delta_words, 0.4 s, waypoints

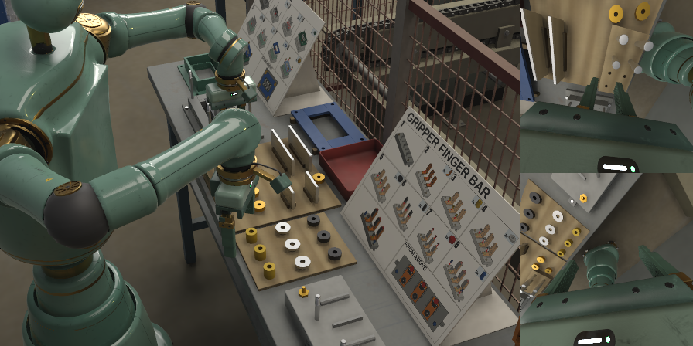R -56 822 907, -1 100 -1, -26 -1 -97, 110. L -86 911 1371, 1 100 0, -94 1 -33, 30. Base. Camera 1041, -1 61 79, 100 2 0

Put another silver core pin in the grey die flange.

R right 0 ccw 1 L left 3 down 16 near 32 tipnear 1 B500500500
